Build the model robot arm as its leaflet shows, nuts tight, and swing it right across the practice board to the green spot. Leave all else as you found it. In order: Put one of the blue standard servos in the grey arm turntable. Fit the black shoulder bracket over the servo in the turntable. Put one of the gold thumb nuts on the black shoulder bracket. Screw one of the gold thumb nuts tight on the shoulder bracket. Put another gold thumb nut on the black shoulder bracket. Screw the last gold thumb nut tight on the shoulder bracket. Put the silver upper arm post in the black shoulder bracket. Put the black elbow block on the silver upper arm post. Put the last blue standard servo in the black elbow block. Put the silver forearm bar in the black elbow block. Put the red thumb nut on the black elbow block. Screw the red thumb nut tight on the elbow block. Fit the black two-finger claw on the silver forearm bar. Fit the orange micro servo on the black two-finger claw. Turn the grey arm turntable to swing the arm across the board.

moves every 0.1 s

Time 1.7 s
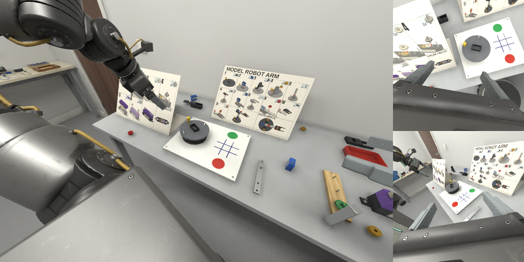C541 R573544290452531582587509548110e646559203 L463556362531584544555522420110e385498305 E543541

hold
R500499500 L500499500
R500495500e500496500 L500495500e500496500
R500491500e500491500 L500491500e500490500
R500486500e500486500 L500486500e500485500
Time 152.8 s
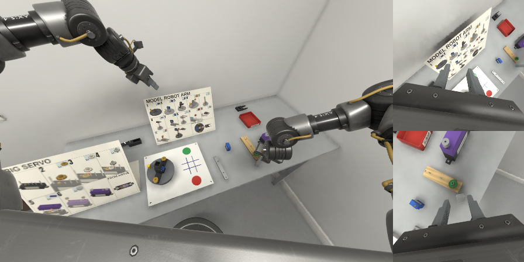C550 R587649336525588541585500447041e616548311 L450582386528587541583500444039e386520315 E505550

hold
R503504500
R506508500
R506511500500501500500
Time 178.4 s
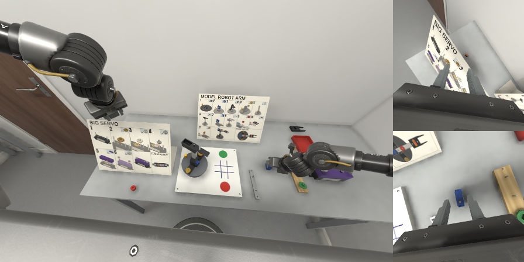C550 R603666333509589545598500482041e647569277 L414594350468586539576500565041e390501307 E505550

hold
R500501500
R500504500501499500500
R501508501
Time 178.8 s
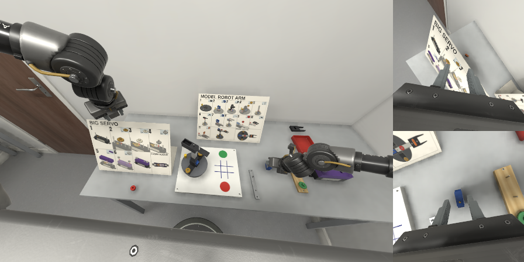C550 R604667333508588546598500482041e647569277 L414594350467586538576500565041e390501307 E505550

R502511502 L500500500
R502511503
R501511503
R500510502
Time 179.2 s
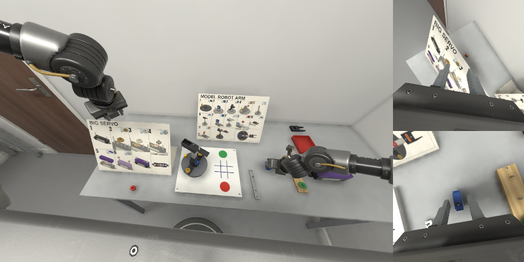C550 R604672334508588546598500482041e646572277 L414594350467586539576500565041e390501307 E505550

R499509502
R500508502
hold
hold
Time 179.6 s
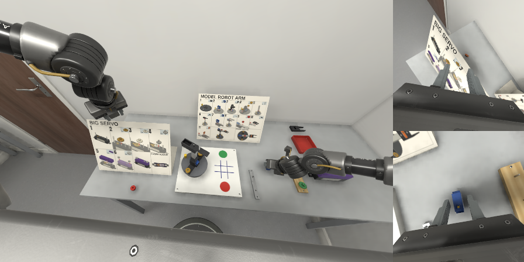C550 R604674335508588546598500483041e645574278 L414594350467586539576500565041e390501307 E505550

hold
R500500500500500500460
hold
hold
hold
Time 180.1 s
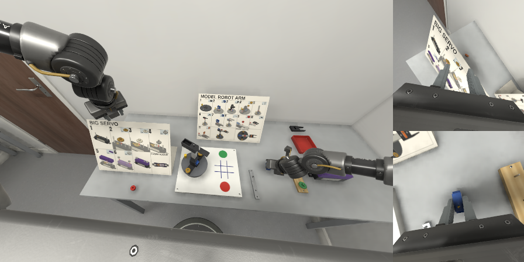C550 R604674335508588546598500483020e645574278 L414594350467586539576500565041e390501307 E505550

hold
hold
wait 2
R498486500e502491501
R494474500500499500500e503483503
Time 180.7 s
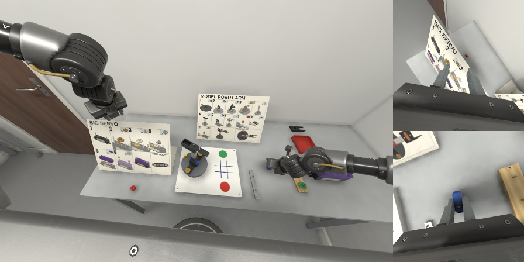C550 R604673334508588546598500483019e645573278 L414594350467586538576500565041e390501307 E505550

R478470503500495500500e497484512
R460474505500491500500e488490523
R450475507500489500500e481493530
R449475507500489500500e476490534
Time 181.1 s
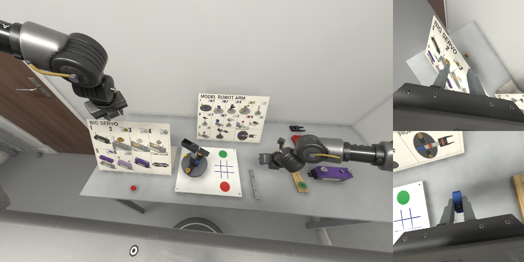C550 R590661336503588547600500493019e642567286 L414594350467586539576500565041e390501307 E505550

R449474508500488500500
R450472507500488500500
R451472507500488500500
R450471507500487500500
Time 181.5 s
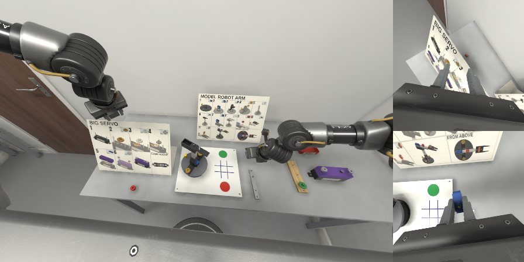C550 R566648339493588547599500513019e630562300 L414594350467586539576500565041e390501307 E505550

R451472507500487499500
R452471506500487500500e466476527
R451470506500486500500
R451470505499485500500
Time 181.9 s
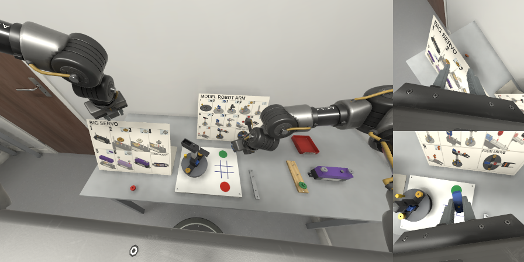C550 R548637342486588546595500530019e616552311 L414594350467586538576500565041e390501307 E505550

R451471504499485500500
R451472503500485500500
R450472502500485500500
R449472500500484500500e467480512
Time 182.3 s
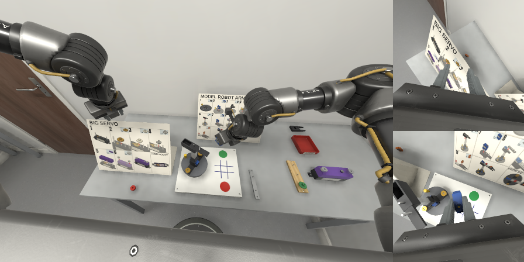C550 R524623343475588540585500553019e601544318 L414594350467586539576500565041e390501307 E505550

R449473499500483500500e466479510
R449475497500483500500
R448477494500482500500
R449480491500482500500
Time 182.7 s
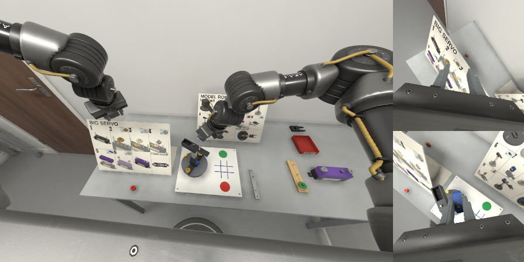C550 R503613341467589532568499573019e587536322 L414594350467586539576500565041e390501307 E505550

R452486488499483500500
R459492488499486500500
R474501492500491501500
R490509497
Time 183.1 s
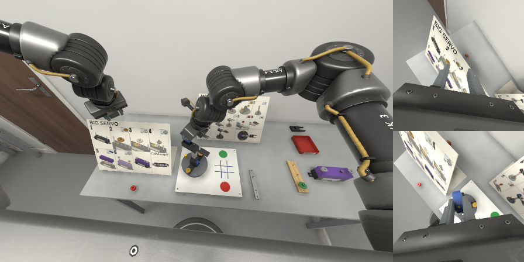C550 R489612337462589525555500584019e575535324 L414594350467586539576500565041e391501307 E505550

R500510499
R502506499500500500500
R501503500
R499503500
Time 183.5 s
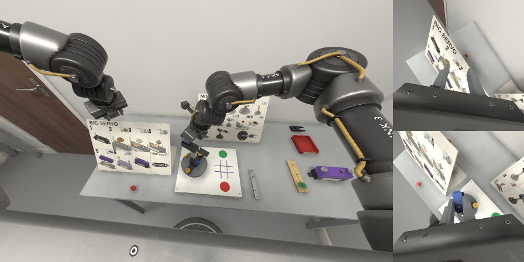C550 R488614337461589525555500584019e574538324 L414594350467586538576500565041e390501307 E505550

hold
hold
hold
hold
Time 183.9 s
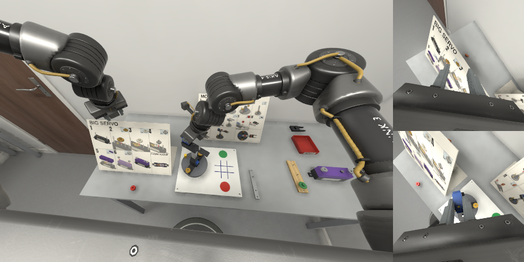C550 R488615337462589525555500584019e574538324 L414594350467586539576500565041e390501307 E505550

hold
hold
R501500500
R502501500
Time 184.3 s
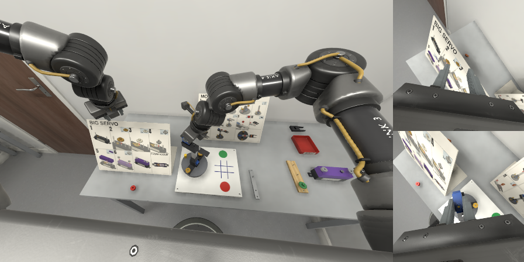C550 R489615337462589525555500584019e574538324 L414594350467586539576500565041e390501307 E505550

R502503500
R501504500
R500504500
R500504500
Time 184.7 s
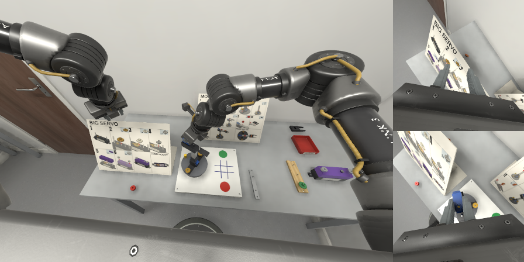C550 R489617337462589525555500584019e575540324 L414594350467586539576500565041e390501307 E505550

R500505499
R500505499
R501505499
R501505500
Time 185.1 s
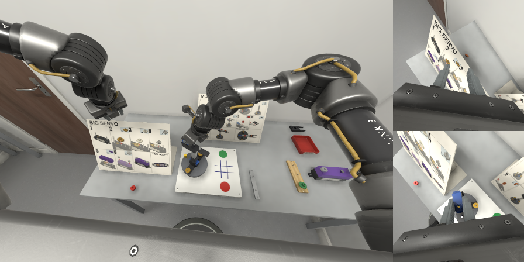C550 R489618337462589525555500584019e575541325 L414594350467586539576500565041e390501307 E505550

R501505500
R500506500
R500505500
R500504500500500499500e498497500
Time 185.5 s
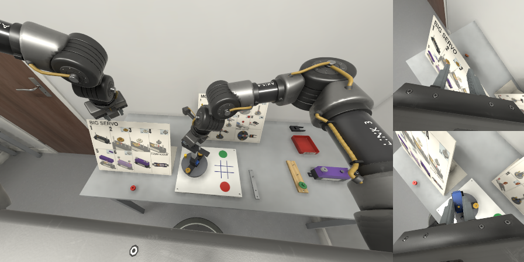C550 R489621337462589525555500584019e575543325 L414594350467586539576500565041e390501307 E505550

Re497497500
hold
hold
hold
R501500500500500500513
